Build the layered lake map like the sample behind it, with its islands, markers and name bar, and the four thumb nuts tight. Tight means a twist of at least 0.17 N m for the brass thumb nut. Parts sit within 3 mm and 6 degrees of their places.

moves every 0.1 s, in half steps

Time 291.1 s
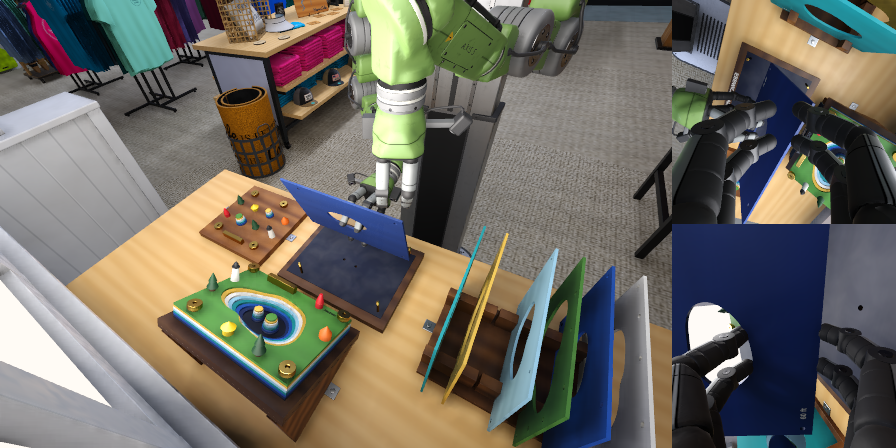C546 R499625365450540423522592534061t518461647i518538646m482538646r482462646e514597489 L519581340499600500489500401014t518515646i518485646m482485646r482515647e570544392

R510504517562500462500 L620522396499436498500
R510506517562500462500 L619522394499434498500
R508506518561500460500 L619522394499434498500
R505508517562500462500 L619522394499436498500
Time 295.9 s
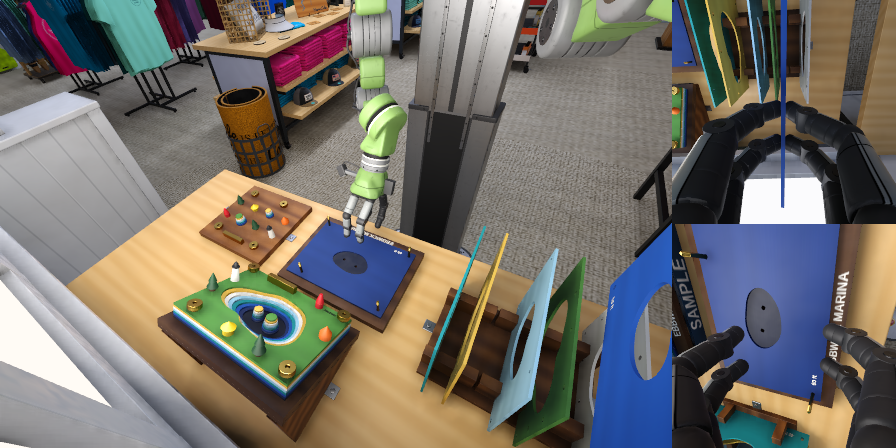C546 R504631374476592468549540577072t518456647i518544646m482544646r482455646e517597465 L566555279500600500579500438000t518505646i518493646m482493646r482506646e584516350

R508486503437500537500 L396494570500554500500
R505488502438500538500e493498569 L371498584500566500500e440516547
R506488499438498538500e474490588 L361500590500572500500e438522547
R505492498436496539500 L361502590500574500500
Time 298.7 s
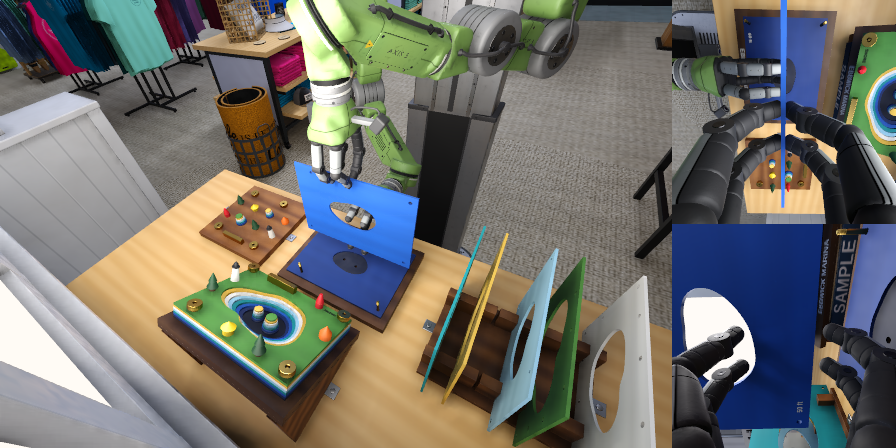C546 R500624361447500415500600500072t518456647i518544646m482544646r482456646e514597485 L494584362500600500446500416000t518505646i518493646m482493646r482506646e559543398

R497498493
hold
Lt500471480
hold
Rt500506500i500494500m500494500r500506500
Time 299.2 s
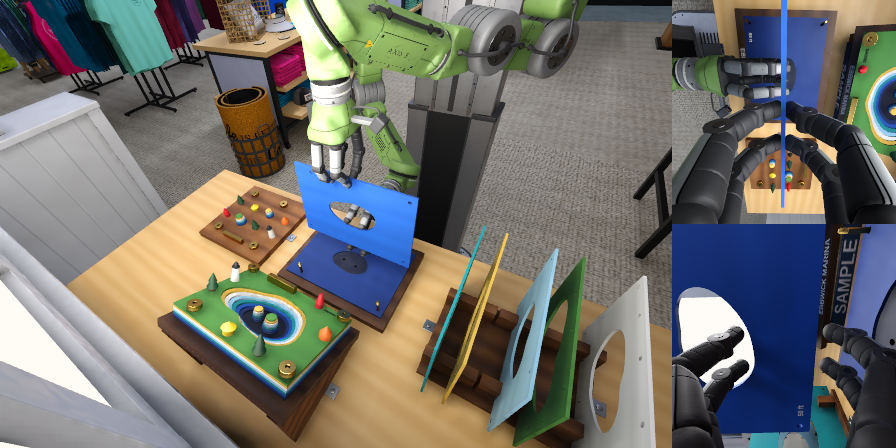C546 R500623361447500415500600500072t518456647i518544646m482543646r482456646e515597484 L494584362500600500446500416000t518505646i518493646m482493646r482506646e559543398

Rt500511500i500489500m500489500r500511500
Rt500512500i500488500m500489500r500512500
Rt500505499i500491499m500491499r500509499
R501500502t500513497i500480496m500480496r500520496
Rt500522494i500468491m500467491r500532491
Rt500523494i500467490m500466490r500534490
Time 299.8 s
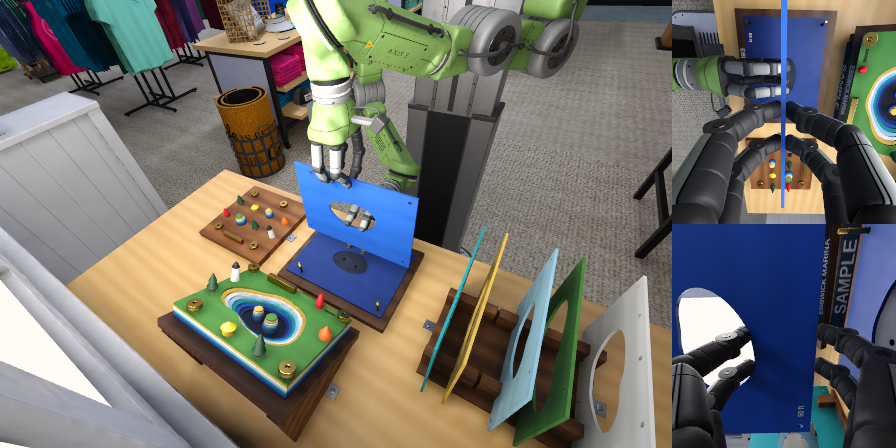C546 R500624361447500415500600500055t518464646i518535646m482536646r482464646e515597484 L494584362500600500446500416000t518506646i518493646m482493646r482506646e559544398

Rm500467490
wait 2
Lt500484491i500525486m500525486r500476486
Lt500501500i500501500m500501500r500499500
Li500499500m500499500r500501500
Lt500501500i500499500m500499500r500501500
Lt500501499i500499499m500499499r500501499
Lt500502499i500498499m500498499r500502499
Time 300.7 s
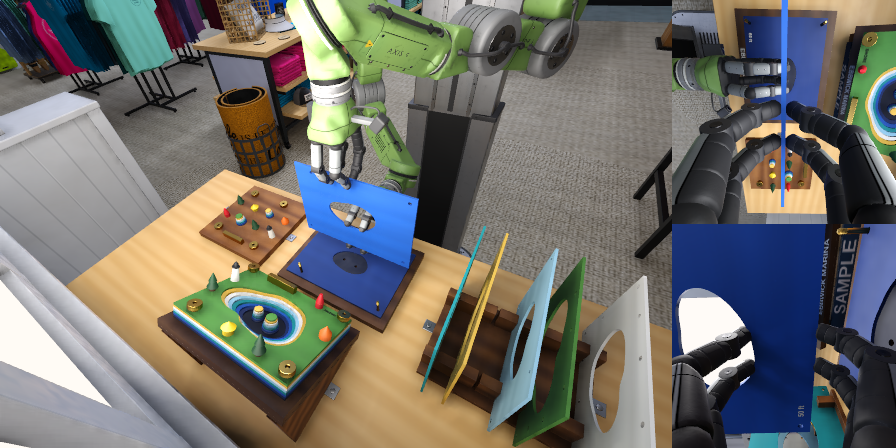C546 R500624361447500415500600500055t518464646i518535646m482536646r482464646e515597484 L494584362500600500446500416003t518509646i518490647m482490647r482509646e559543398

Lt500506500i500494500m500494500r500506500
hold
Li500497500m500496500
Li500499500
hold
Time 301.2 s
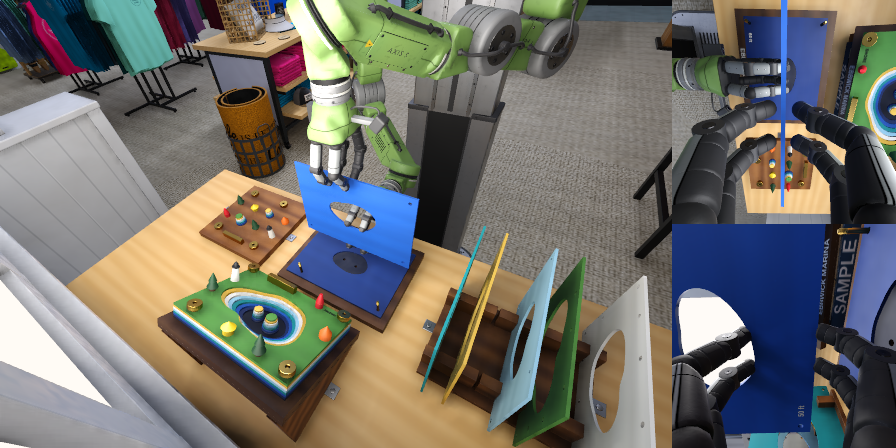C546 R500624361447500415500600500055t518464646i518535646m482536646r482464646e515597484 L494584362500600500446500416013t518514646i518485646m482485646r482515647e559543398

hold
L503492501
L503480501
L504470500500498500500
L505464498500496500500
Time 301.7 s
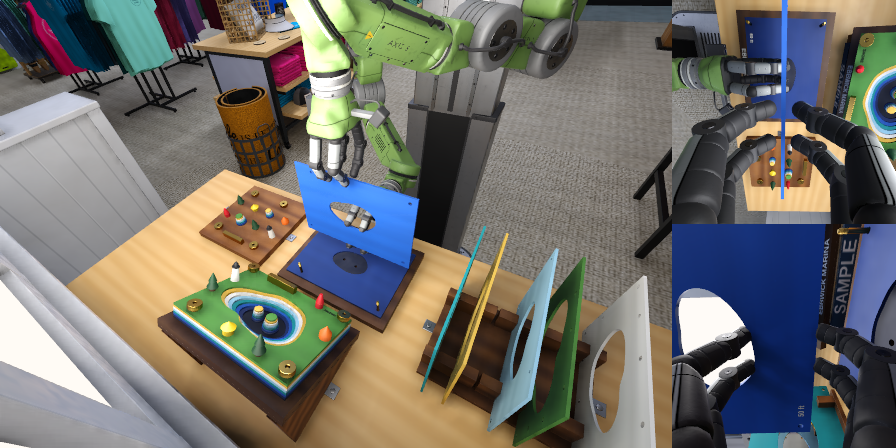C546 R500624361447500415500600500055t518464646i518535646m482536646r482464646e515597484 L494581362500600500446500416013t518514646i518485646m482485646r482515647e559541398

R502498504505500496500 L516472486500486500500
R503498507516500491500 L534494467500468500500
R504500514529500483500 L554514445500448500500
R504500518544502472500 L571522424500430500500
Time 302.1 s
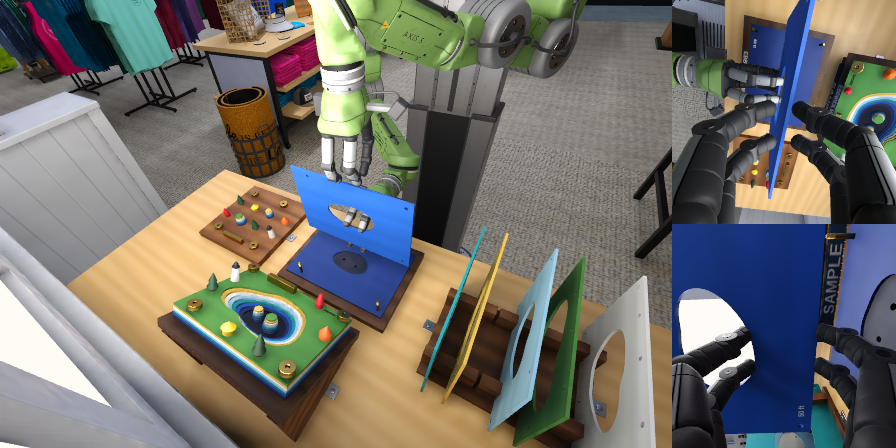C546 R500624362447514416507599512055t518464646i518535646m482536646r482464646e514597487 L501579355500600500466500406013t518514646i518485646m482485646r482515647e562541395

R506500519554502465500 L580526414500420500500
R508502518560500462500 L585528410500416500500
R509504520560498462500e508504483 L585530410499416498500e530522465
R509504520560498462500e509502476 L583528411499416498500e528512465
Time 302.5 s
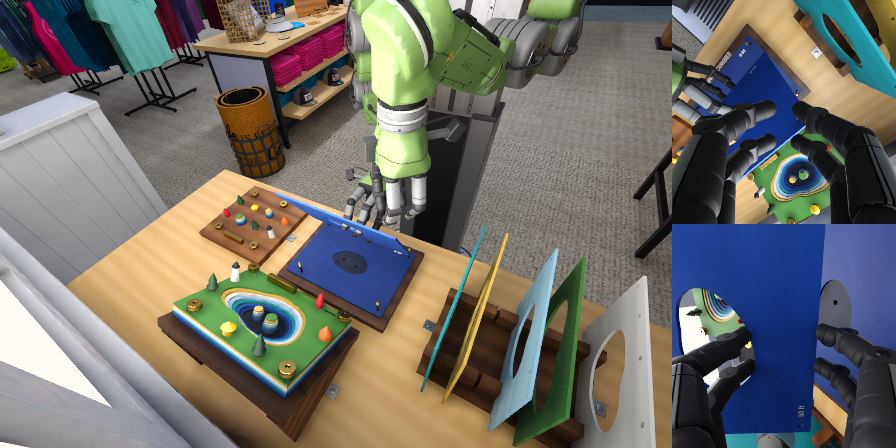C546 R501626367457559432532581549055t518464646i518535646m482536646r482464646e516597485 L518585336500600500527500404013t518515646i518485646m482485646r482515647e569547388

R506504519562500462500e516504412 L580526414499418498500e528506464
R505506517564502461500e510504389 L579526417499420498500e525510463
R505506517564502461500e497496381 L570526427500430500500e520516462
R502506519562502462500e488484380 L554520443498446501500
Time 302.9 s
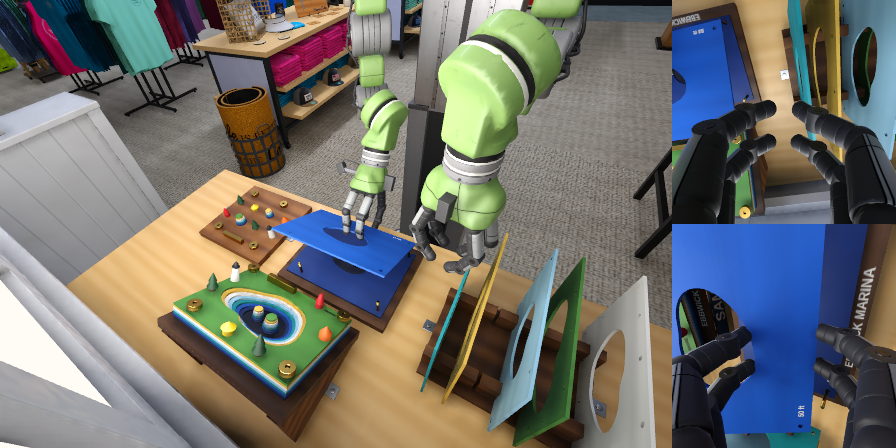C546 R503628372479592466549540577055t518464646i518535646m482536646r482464646e517597466 L534591318500600501575501434013t518515646i518485646m482485646r482515647e575549380

R501506517555502467500e481478394 L532522468497468499500
R502506514545502473500e481476414 L514530487497486499500
R500514511531502482500e486482445 L504526500
R499532507516502491500
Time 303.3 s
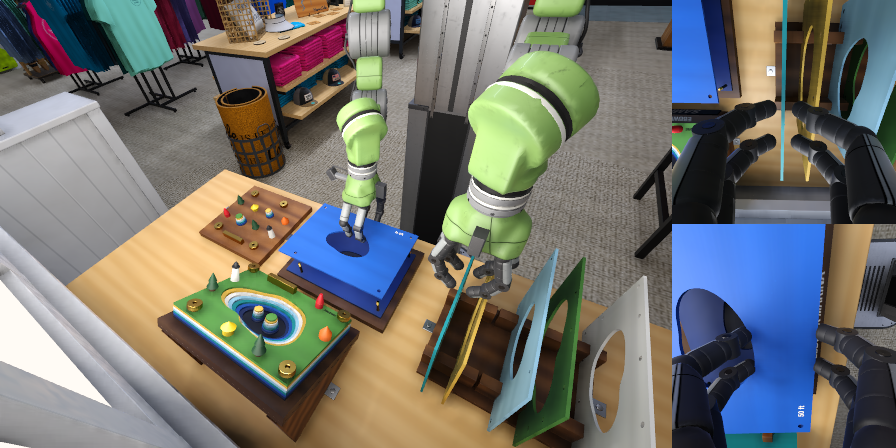C546 R504631375499600497554503584055t518464646i518535646m482536646r482464646e514593449 L539597313500600500584500446013t518515646i518485646m482485646r482515647e576554378

R498534505505500498500 L500500504
R500520504502500499500 L500498504500500500500
hold
hold
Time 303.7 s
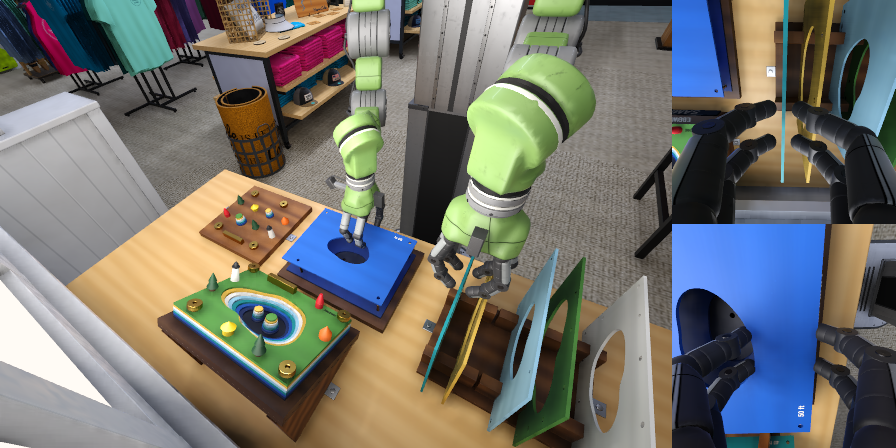C546 R504636375501600501554499584055t518464646i518535646m482536646r482464646e514593449 L539597313500600500584500446013t518515646i518485646m482485646r482515647e576554378

hold
Rt501522494i499469490m499467490r499533490
R499498503i499469490m499467490r499533490
R497498503i499469491m499467490r499533490 L498498505
hold
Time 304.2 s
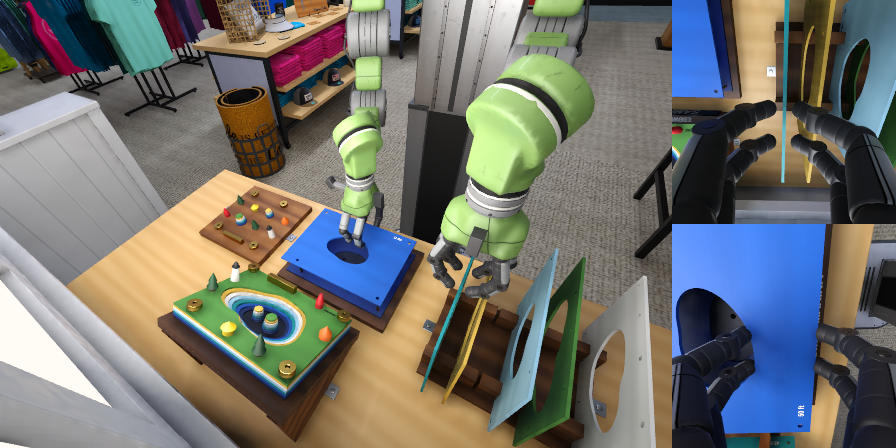C546 R503636375500600501554499584055t518464646i518535646m482536646r482464646e514593449 L538597313500600500584500446013t518515646i518485646m482485646r482515647e576554378

hold
hold
R501500502 L501504502
R501504502 L501512502
R501506502498500501500i499469491m499467490r499533490 L501522502
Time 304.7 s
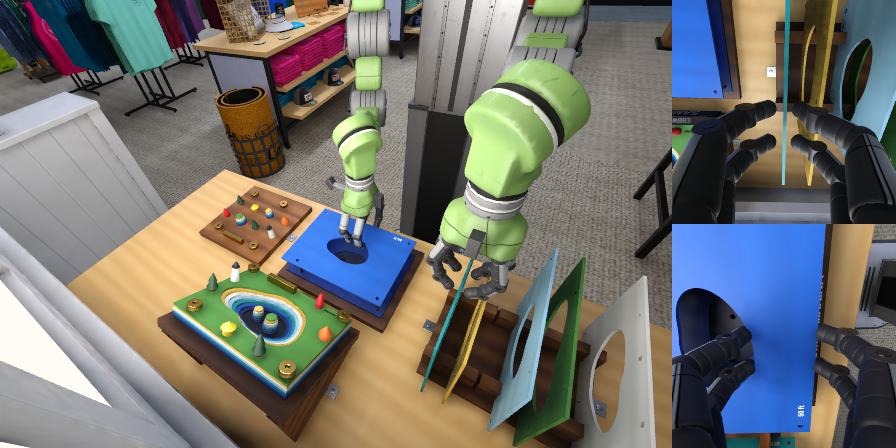C546 R503636375500600501554499584055t518464646i518535646m482536646r482464646e514593449 L538599313500600500584500446013t518515646i518485646m482485646r482515647e576555378

R501508502i499469491m499467490r499533490 L501530502499500498500
R501510502i499469491m499467490r499533490 L501530502
R501512502i499469491m499467490r499533490 L501524502t500498500i500502500m500502500r500497500
R501518502i499469491m499467490r499533490 L501512502t500496500i500505500m500504500r500495500
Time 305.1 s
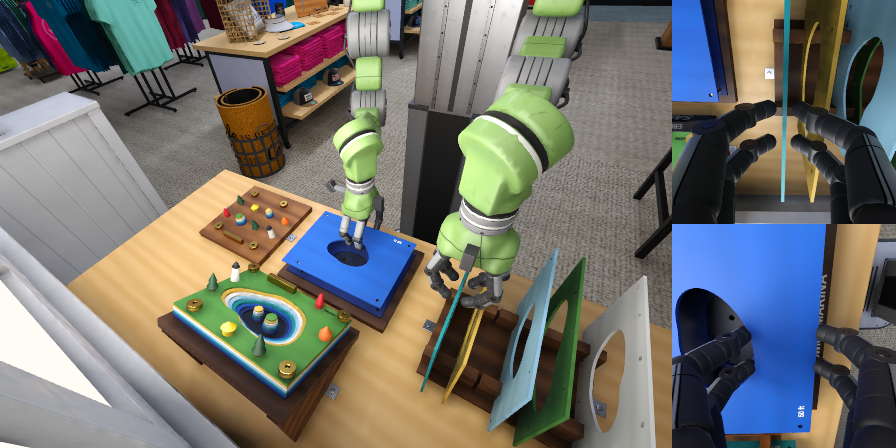C546 R503638375500600500554500584055t518464646i518535646m482536646r482464646e514593450 L538605313501600500584500446013t518514646i518485646m482485646r482515647e576558379

R500528504500502500500i499469491m499467490r499533490 L501506502t500496500r500495500
R501536506i499468491m499467490r499532491 Lt500496500i500505500m500504500r500495500
R499530503t500508498i500487496m499488496r500512496 L498500501t500496500i500505500m500504500r500495500
R501516502t500491503i500513504m500514505r500486505 Lt500496500i500505500m500504500r500495500
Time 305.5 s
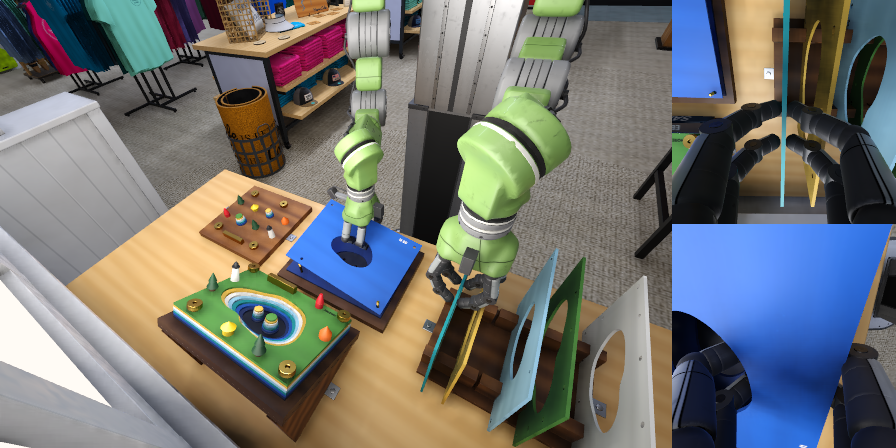C546 R503644375500600500555500584007t519484641i518507638m482507638r482493638e514594451 L538606313501600500584500446003t518509646i518490647m482490646r482509647e576559379

R502506504t500484504i500523507m500523507r500477507 Lt500496500i500501500m500504500r500498500
Rt500484503i500522506m500522506r500478506 Lt500495498i500509496m500508497r500491496
Rt500485502i500520503m500520503r500480503 Lt500483490i500527484m500525485r500473484
Rt500491502i500513502m500513502r500487502 L501496502t500472481i500541470m500539471r500460470
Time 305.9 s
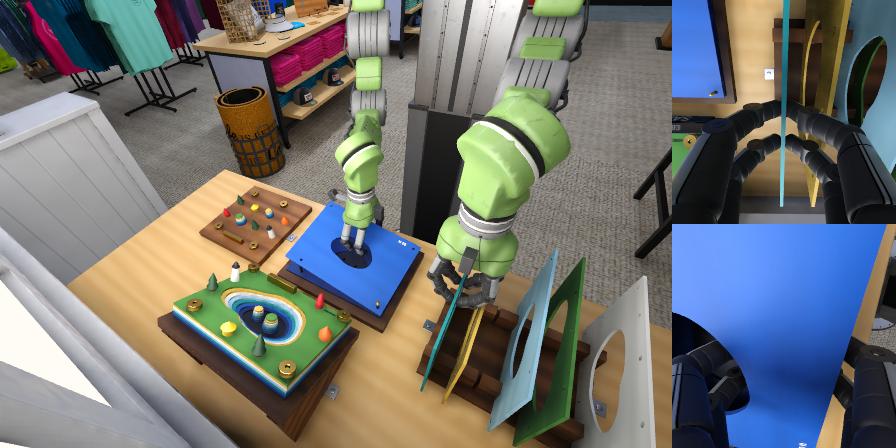C546 R504645375500600500555500584048t518466645i518530645m482530645r482470645e514594451 L538606313501600500584500446000t518507646i518492646m482492646r482507646e576559379

L501486502t500469478i500544465m500542466r500457465
R499496503i500504501r500496501 L501460502t500470479m500541468r500458466
R499492503m500502500 L497432499i500543466
R501476502 L490396487t500471480
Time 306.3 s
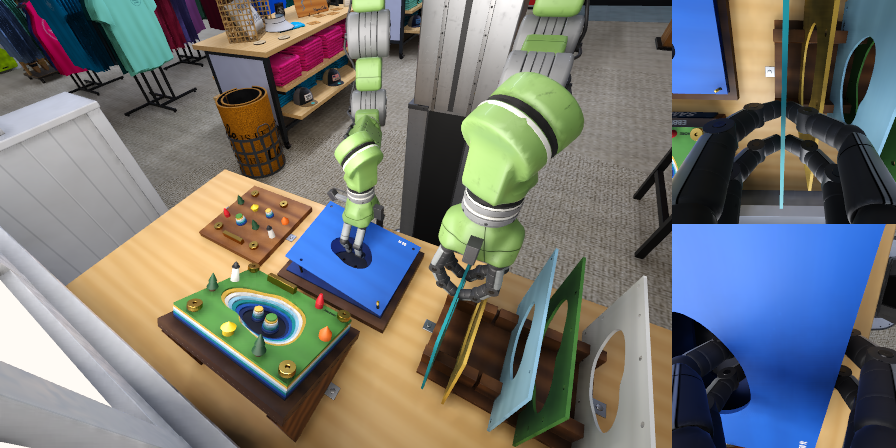C546 R503645375500600500555500584061t518461647i518538647m482538647r482462647e514594451 L538598313500600500584500446000t518506645i518493646m482493645r482506646e576555378

R501460502498500501500t500498500i500503500m500503500r500497500 L480368474
R501450502495500502500t500497500m500503500e500498496 L474356461e470378452
R501448502488500508500i500503500r500497500e501500502 L471360458e469372450
R503460503473500518500e503500507 L472372462e470390452
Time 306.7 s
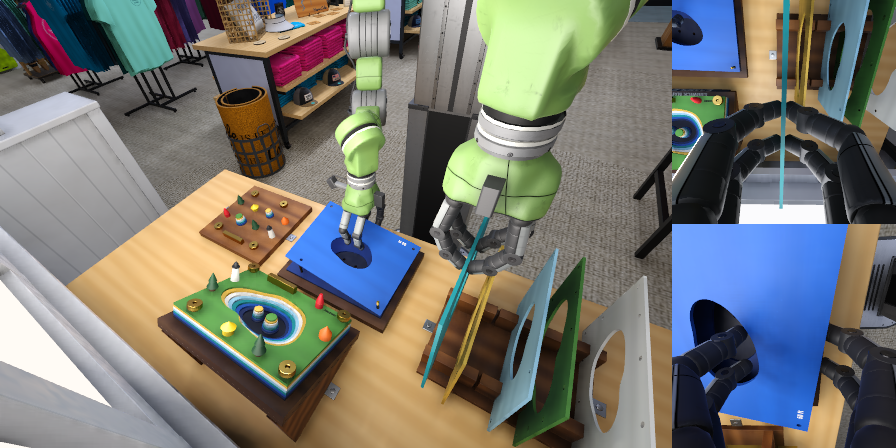C546 R504635375498600495555505583066t518459647i518541647m482541646r482459647e515594452 L533570305501600500584500446000t518506645i518493646m482493645r482506646e570531369

R506474504458500529500e509506529 L474390470498502501500e473410459
R509484505446498535500e516518611 L473428492498514501500e478444479
R511488504438498538500e508506577 L468466516498530501500e479478496
R510488502436500539500e495500622 L449490538498552501500e473500512
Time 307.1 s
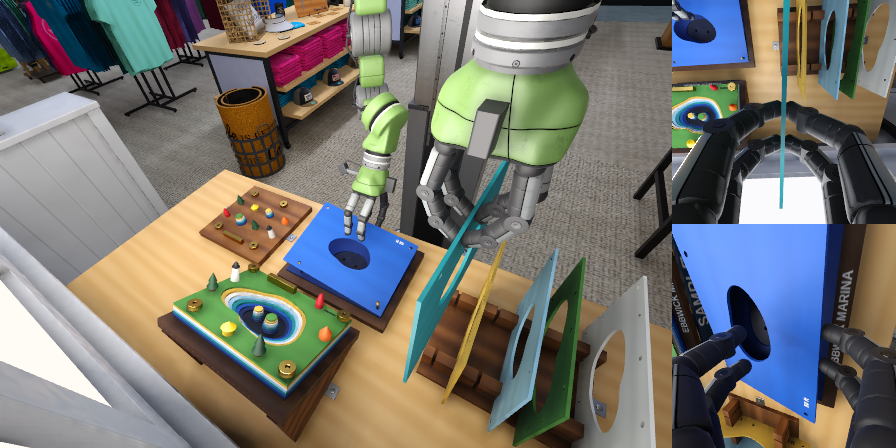C546 R504631374474589463548545575068t518458647i518542647m482543646r482458647e518597471 L527555302501600500578500437000t518506645i518493646m482493645r482506646e565518364

R507490501435500540500m500498500e493494573 L431498551498570501500e464506518
R506490499436498537500e472486594 L420500555500578500500e460502522
R504492500436498539500m500498500e482488552 L419502558500582500500e460500522
R506492499438498538500m500498500e470486542 L419498558501584502500e458496523
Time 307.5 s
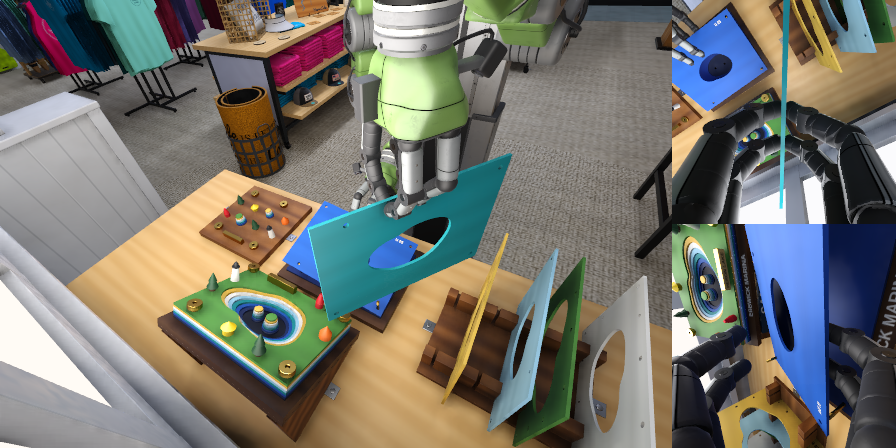C546 R505627372453553430529585544068t518458647i518542647m482543647r482458647e513595490 L511555313500600499533499406000t518506645i518493646m482493645r482506646e557518369

R508494499438498538500e482494519 L420504562501584502500e456502524
R510494498444498536500m500498500e492498501 L423508569500584500500e458504529
R509494496453498532500m500497500e500500489 L428520580500582500500e463518536
R507494497470498520500e507502486 L446544601501570502500e482548552
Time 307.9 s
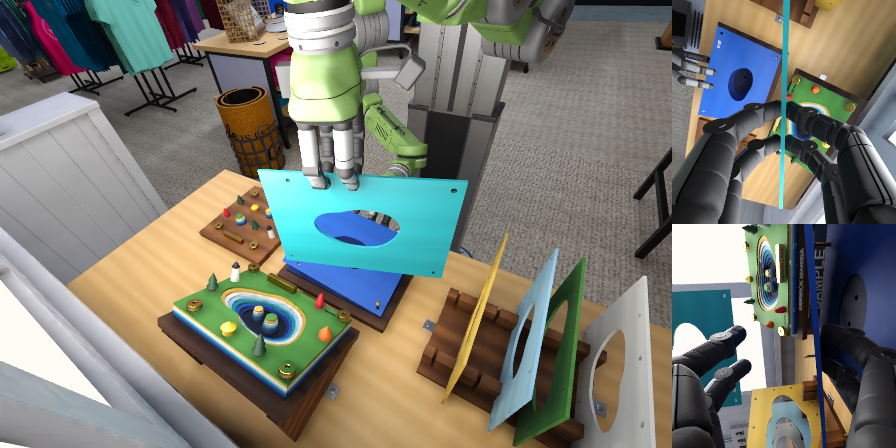C546 R506625371446509416504600508068t518458647i518542647m482543646r482458647e510595491 L494557327501600500472500404000t518506645i518493646m482493645r482506646e549519376

R504498498483500510500 L469568617501556502500
R502496499m500496500 L496584618500534500500
Rm500495500 L516584609500514500500
L526580593500504500500e541568558
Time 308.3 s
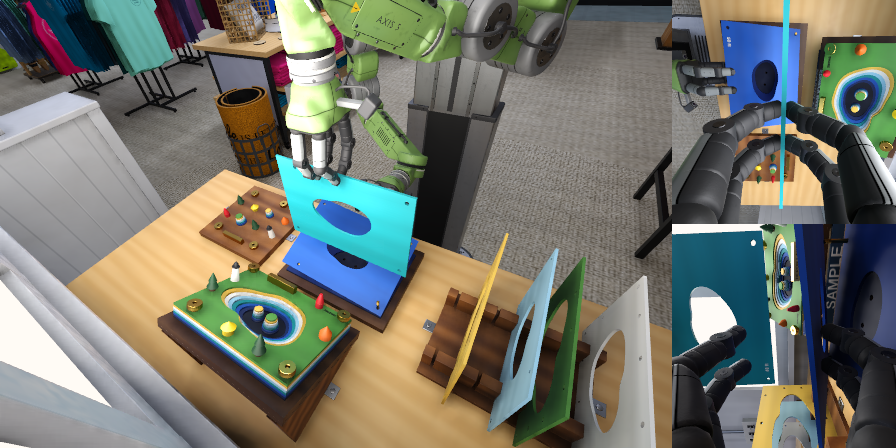C546 R506624371446500416500600500068t518458647i518542647m482544646r482458647e511595489 L490574351500600499446499416000t518506645i518493646m482493645r482506646e553536391

Rm500494500 L524568575e539546548
Rm500493500 L517546547
R502498499 L508520523
Rm500492500
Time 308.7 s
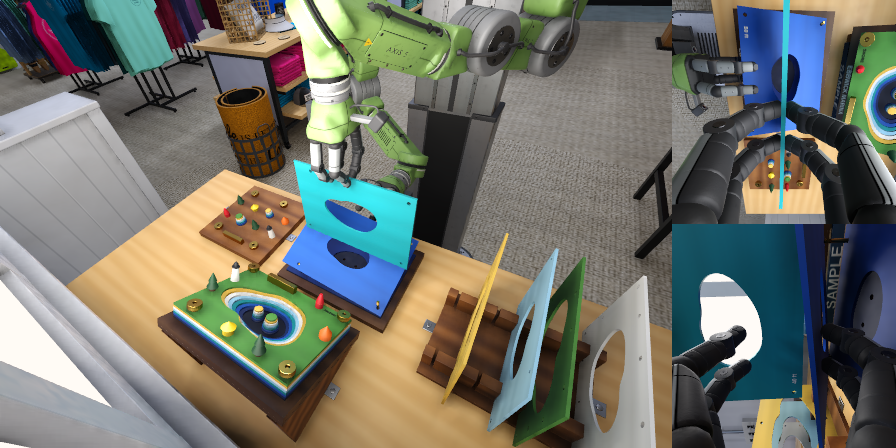C546 R506624371446500416500600500068t518458647i518542647m482544647r482458647e511596489 L494584363500600499446499416000t518506645i518493646m482493645r482506646e559544398

L503500501502500499500
Rm500491500 Lr500459468
R503496501498500501500 L503498501
hold
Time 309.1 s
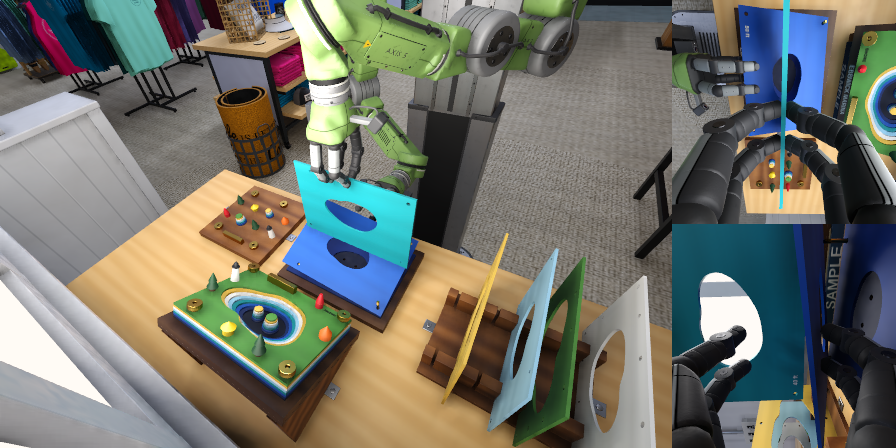C546 R506624371446500416500600500068t518458647i518542647m482543647r482458647e511596489 L494584362500600500446500416000t518506645i518493646m482493645r482506646e559544398

Rm500491500
hold
Rm500490500
L504498500
hold
Rm500489499
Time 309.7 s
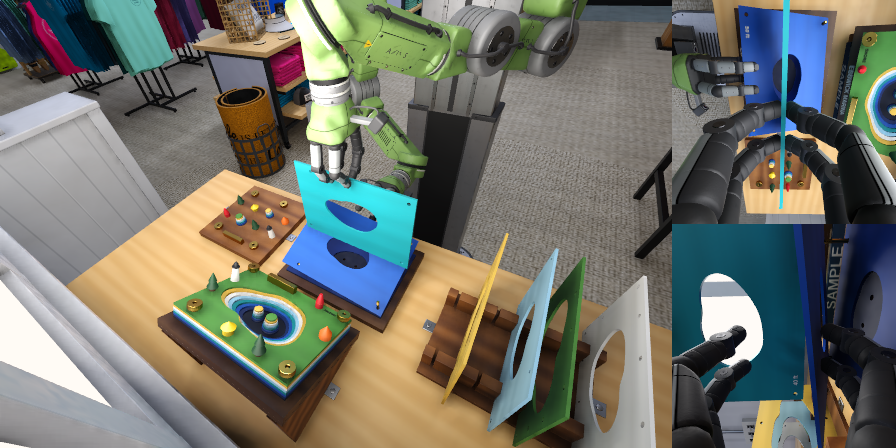C546 R506624371446500416500600500068t518458647i518542647m482543647r482458647e511596489 L494584362500600500446500416000t518506645i518493646m482493645r482506646e559544398

hold
hold
R496498491t500503500i500496500m500494500r500504500
R487498480t500507499i500489499m500489499r500511499
R477496469500500500500t500501500i500499500m500498500r500501500
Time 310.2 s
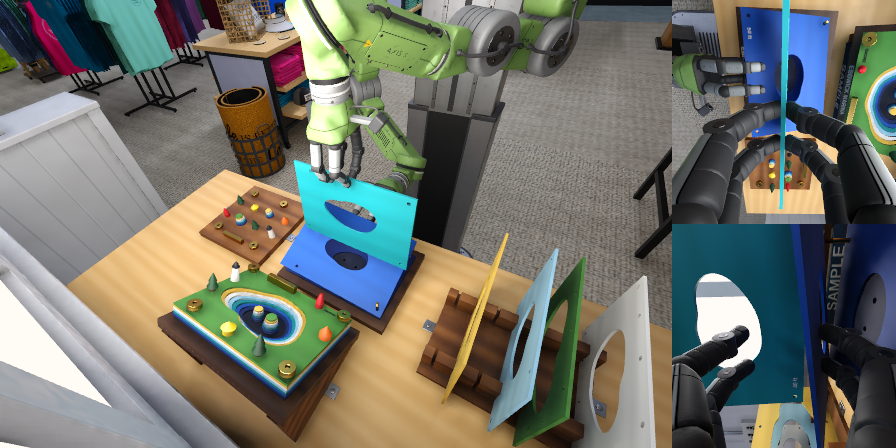C546 R504625368446500416500600500060t518462646i518538647m482543646r482464646e512596488 L494584362500600500446500416000t518506645i518493646m482493645r482506646e559544398

R474496461501500502500t500498500i500502500m500497500r500497500
R476494465499500503500i500503500m500496500
R482496473 L503500501
R490496483m500491500
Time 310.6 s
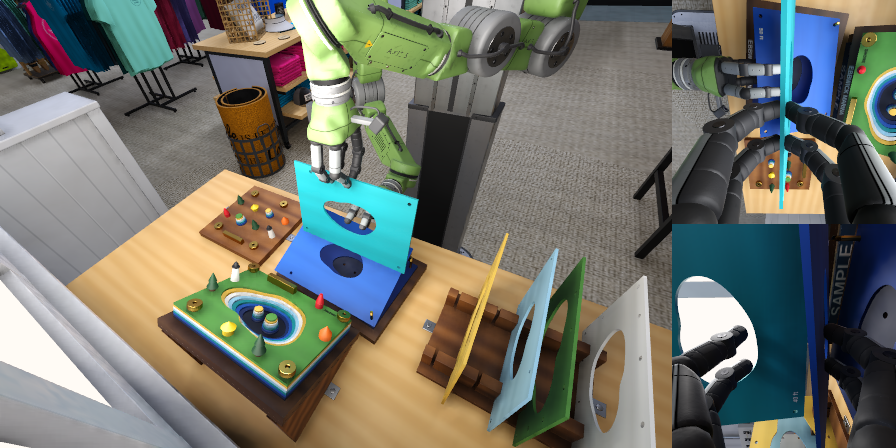C546 R500625362446500416499600501068t518459647i518543646m482547646r482459647e515596484 L494584362500600500446500416000t518505645i518493646m482493645r482506646e559544398

R495494489m500490500
Ri500497500m500489500
Rm500487500
Ri500496500m500486500
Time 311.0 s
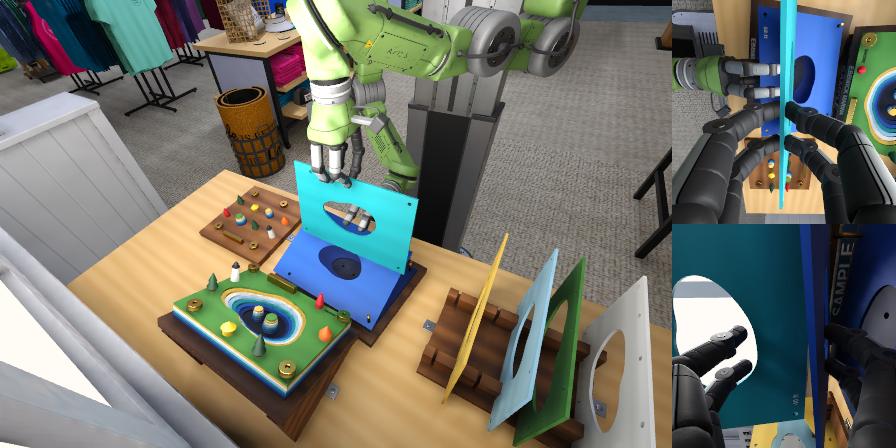C546 R499624361446500416499600501068t518459647i518544646m482547646r482459647e515597483 L494584362500600500446500416000t518505645i518492646m482493645r482506646e559544398

Rt500503500i500499500m500495501r500503500
Rt500508500m500498500r500508500 Li500544465m500541468
Rt500512500i500499500m500499500r500512500
Rt500503500i500490500m500490500r500506500
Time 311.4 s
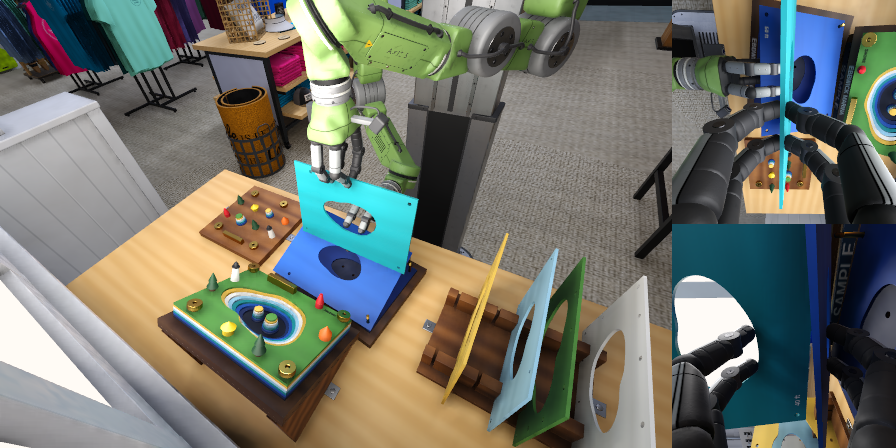C546 R499624361446500416499600501062t518468647i518546646m482550646r482467647e515597483 L494584362500600500446500416000t518505645i518493646m482493645r482506646e559544398

Rt500508498i500477498m500476499r500515497
Rt500514495i500465493m500463494r500524492
Rt500517494i500464491m500462492r500525491
Rt500518495i500462488m500461489r500524491
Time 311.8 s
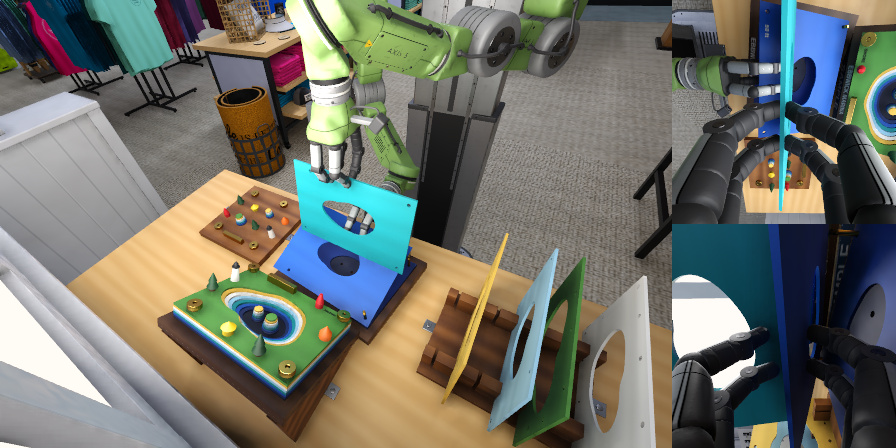C546 R499625361446500416499600501025t518483642i518524644m482525644r482491639e515597483 L494584362500600500446500416000t518505645i518493646m482493645r482505645e559544398

Rt500491504i500501502m500500502r500484506
Ri500510504m500508504
Ri500516506m500512505r500476508 Li500545463m500542467r500460470
Ri500510503m500505502r500490502
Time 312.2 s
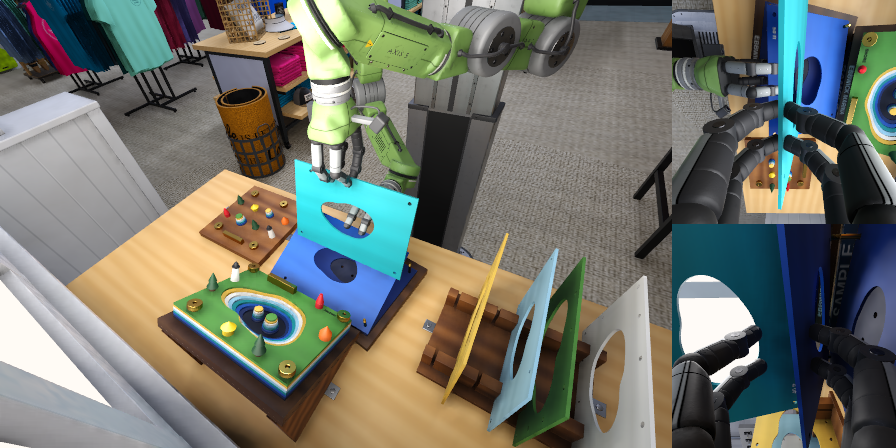C546 R499624361446500416499600501044t518472646i518532647m482535648r482473647e515597484 L494584363500600500446500416000t518505645i518492646m482492646r482505645e559544398

Rm500498501
Ri500499500m500493500
Ri500496500m500489499
Ri500494499m500487498
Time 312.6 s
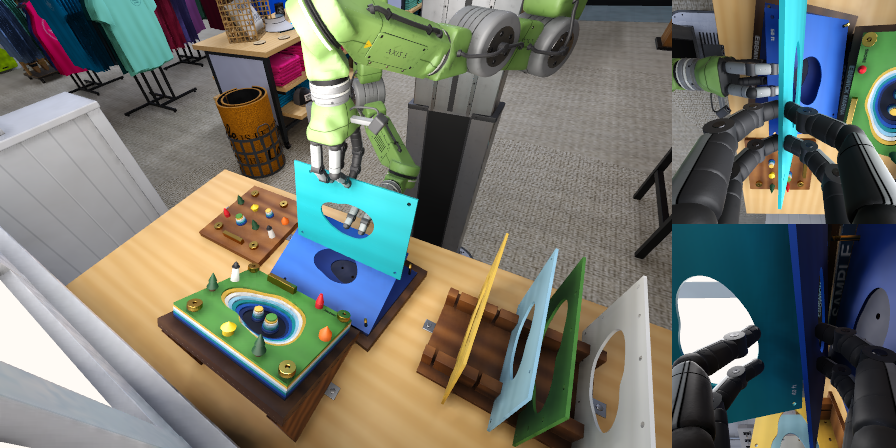C546 R499624361446500416499600501048t518472646i518536648m482539648r482472647e515597484 L494584362500600500446500416000t518505645i518492646m482492646r482505645e559544398

Rt500494500i500500499m500492498r500494500
Rt500488500i500506498m500498498r500488500
Ri500509498m500499498
Rt500493500i500507499m500497499r500492500
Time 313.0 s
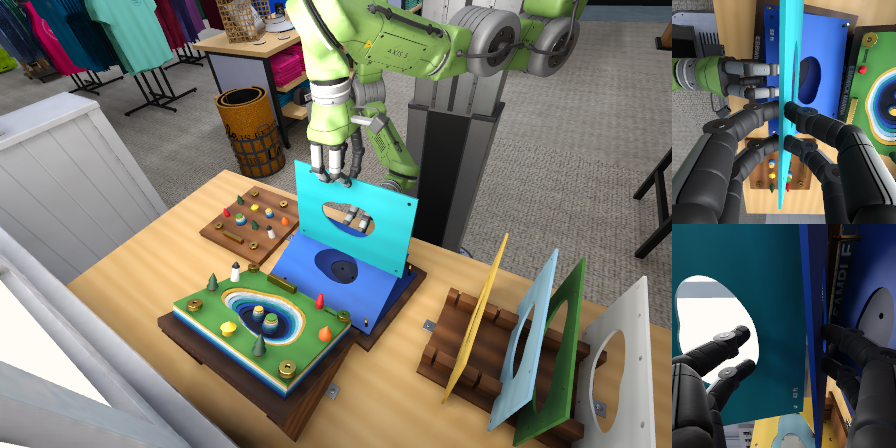C546 R499624361446500416499600501065t518461646i518542646m482544646r482461647e515597484 L494584362500600500446500416000t518505645i518492646m482492646r482505645e559544398

hold
Ri500499500m500492500
Ri500498500m500491500
Ri500497500m500490500
hold
Rm500489500
Rm500488500
R499500498 Lt500473481i500545462m500542466r500461471
R496500491493502503500i500498500m500487500
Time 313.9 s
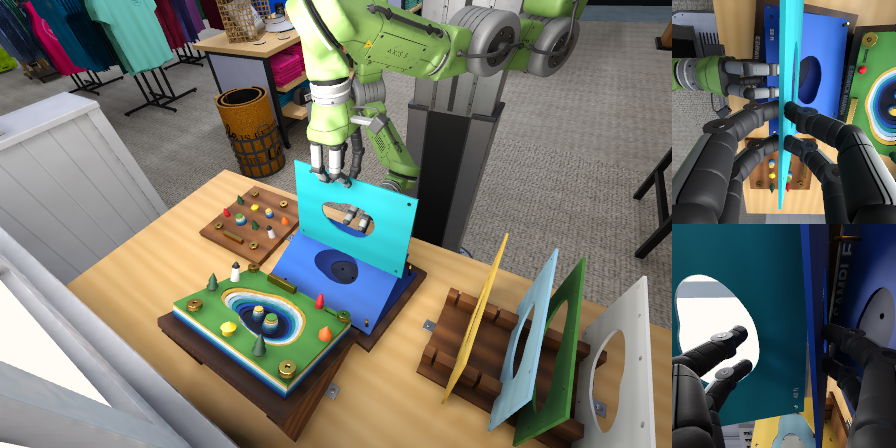C546 R499624361446500416499600501066t518459646i518542646m482544646r482459647e515597483 L494584362500600500446500416000t518505645i518492646m482492646r482505645e559544398

R491500484486502508500m500487500
R487500475482500513500m500486500
R488498473482500513500
R490496478486500508500m500485500
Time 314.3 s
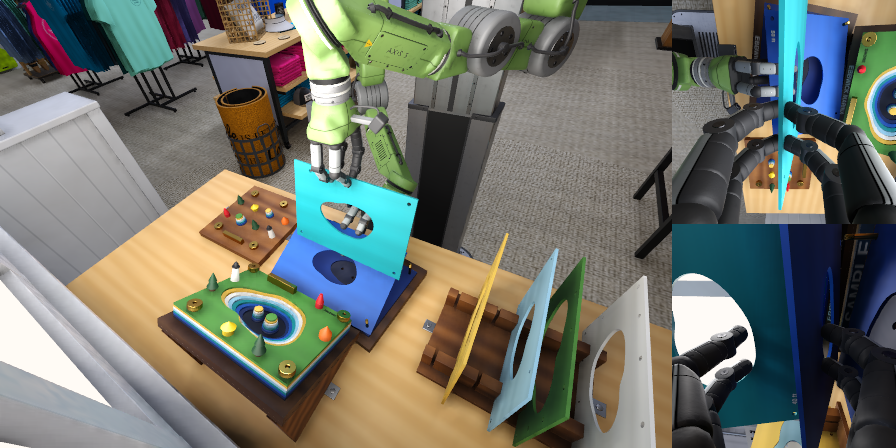C546 R497625357447487416491599491066t518459646i518541646m482544646r482459647e517597476 L494584362500600500446500416000t518505645i518492646m482492645r482505645e559544398

R496494486491500504500t500503500i500500501m500494501r500503500
Rt500509500m500498500r500509500
Rt500512500m500499500r500512500
Rt500502499i500492499m500490500r500504499
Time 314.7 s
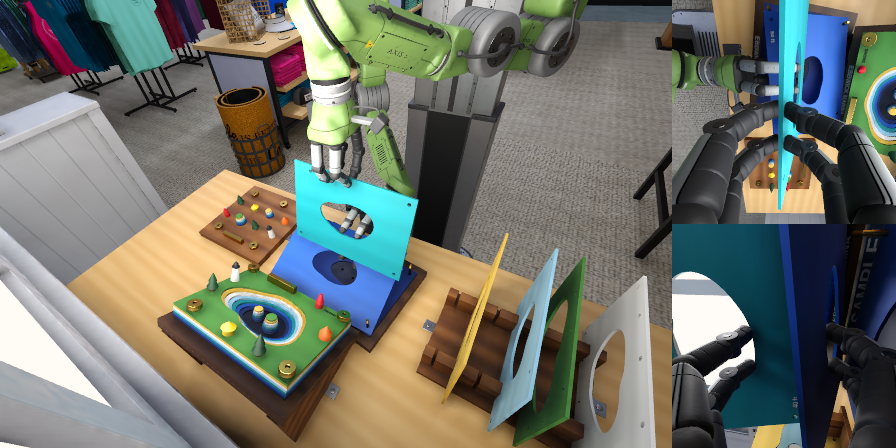C546 R496625356447484417489599488062t518467647i518544647m482552645r482465647e517597474 L494584362500600500446500416000t518505645i518492646m482492646r482505645e559544398

Rt500500499i500487498m500482500r500505498
Rt500499499i500485498m500480500r500505498
Rt500503500i500485498m500479500r500507499
Ri500485498m500480500r500508499
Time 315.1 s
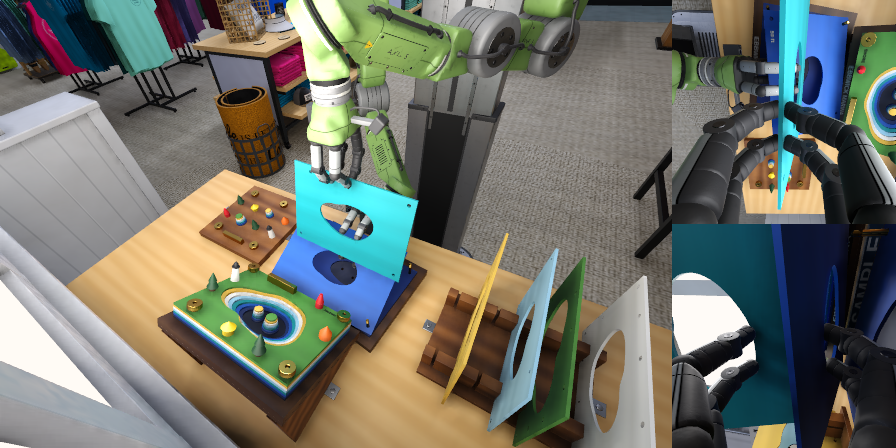C546 R496625355447484417490599488056t518467646i518539646m482548645r482466646e517597474 L494585362500600500446500416000t518505645i518492646m482492646r482505645e559544398

Rt500504500i500486498m500480500r500509499
Rt500504499i500486498m500480499r500510498
Rt500504499i500486498m500480499r500511498
Rt500503499i500486497m500480498r500513497 Lt500473482i500545461r500461472
